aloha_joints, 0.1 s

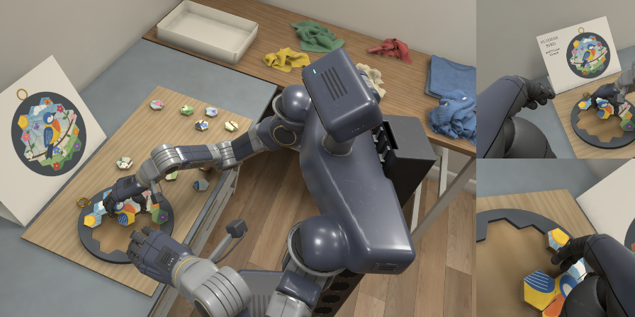R joints 25 38 -55 101 16 -88 30, 523 -88 60, -1 0 -100, 99 14 -1, 73, tips 15 3 125, 24 91 126, 6 91 125, -10 42 60, -22 40 55. L joints 62 76 -23 108 105 -102 28, 377 217 384, -2 -50 -86, -89 41 -21, 96, tips 15 12 123, 21 -106 124, 4 -106 125, -13 -107 122, -28 -104 102. Torso joints 529. Base. Camera 345 646 1122, -11 -67 -73, -99 2 13
[1.085, 1.323, -0.407, 1.877, 1.834, -1.778, 0.497, 1.00, 0.015, 0.012, 0.123, 0.021, -0.106, 0.124, 0.004, -0.106, 0.125, -0.013, -0.107, 0.122, -0.028, -0.104, 0.102, 0.437, 0.666, -0.958, 1.755, 0.276, -1.534, 0.517, 0.76, 0.015, 0.003, 0.125, 0.024, 0.091, 0.126, 0.006, 0.091, 0.125, -0.010, 0.042, 0.060, -0.022, 0.040, 0.055, 0.529, 0.000, 0.000, 0.000]

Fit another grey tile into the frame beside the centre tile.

[1.085, 1.323, -0.406, 1.878, 1.835, -1.778, 0.498, 1.00, 0.015, 0.012, 0.123, 0.021, -0.106, 0.124, 0.004, -0.106, 0.125, -0.013, -0.107, 0.122, -0.028, -0.104, 0.102, 0.539, 0.632, -0.944, 1.849, 0.307, -1.584, 0.438, 0.85, 0.015, -0.002, 0.124, 0.024, 0.095, 0.125, 0.006, 0.095, 0.125, -0.010, 0.041, 0.062, -0.022, 0.040, 0.058, 0.529, 0.000, 0.000, 0.000]
